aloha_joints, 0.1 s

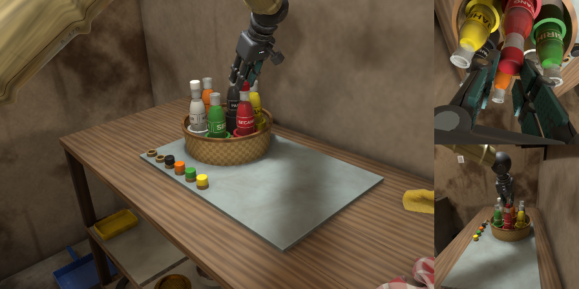R joints 128 11 25 73 3 -50 -75, 934 -37 251, 10 49 -87, -98 19 0, 28. Torso joints 588. Camera 141 -732 581, 62 64 -45, 69 -72 -6
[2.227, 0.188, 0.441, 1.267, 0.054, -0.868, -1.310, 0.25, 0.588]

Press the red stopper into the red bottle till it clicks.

[2.229, 0.189, 0.441, 1.266, 0.054, -0.870, -1.310, 0.00, 0.589]
